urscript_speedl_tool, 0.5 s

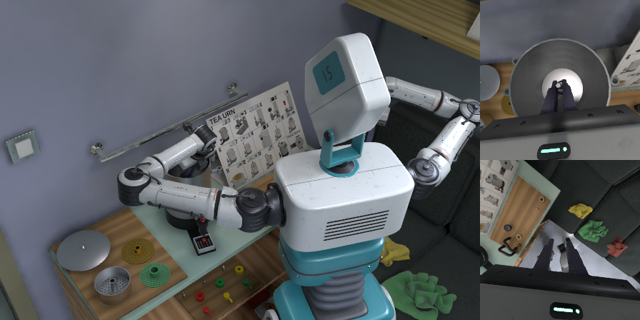R 423 1096 1351, 0 100 0, 92 0 -38, 32. L -168 1198 1311, -29 90 33, 75 0 66, 11. Base. Camera 1384, 1 65 76, 100 -1 0

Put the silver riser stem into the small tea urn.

speedl(in_tool([0.000, 0.000, 0.000, 0.00, 0.00, 0.00]), a=5) # right
rq_move(190) # right
speedl(in_tool([-0.001, 0.000, 0.003, 0.00, 0.00, 0.00]), a=5) # left
rq_move(203) # left
set_base([0.000, 0.000, 0.000])
